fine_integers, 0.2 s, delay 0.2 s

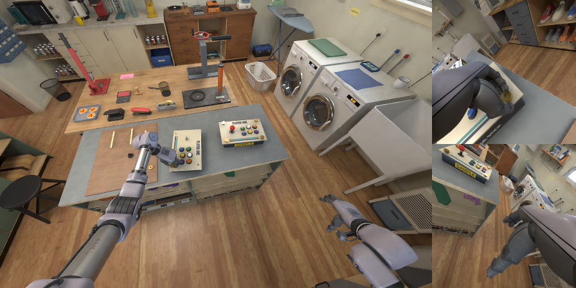R 399 -420 194, 0 0 -100, 100 0 0, 96, tips 15 -12 123, 26 105 124, 5 106 125, -16 106 122, -40 102 103. L 525 338 74, -1 1 -100, -4 100 1, 29, tips 16 -23 125, 22 -68 125, 5 -66 125, -12 -43 56, -28 -40 52. Base. Head 11 57. Camera 228 14 855, 53 11 -84, 20 -98 0
39895,-42033,19378,-22205,-22207,-9,9600,1502,-1206,12306,2592,10543,12444,500,10634,12532,-1610,10619,12174,-3972,10202,10318,52478,33808,7440,640,-31319,-166,2901,1585,-2318,12453,2237,-6812,12518,500,-6625,12462,-1173,-4259,5647,-2769,-3996,5164,0,0,0,1997,9993

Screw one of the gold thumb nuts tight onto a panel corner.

39836,-42050,19368,-22212,-22208,-4,9600,1499,-1201,12307,2592,10539,12445,500,10631,12533,-1610,10615,12175,-3972,10200,10320,52386,33682,7430,13876,-28151,-36,3185,1485,-2317,12453,2214,-6973,12522,500,-7025,12562,-1158,-4081,6537,-2747,-3821,5876,10,-6,-4,1974,9998
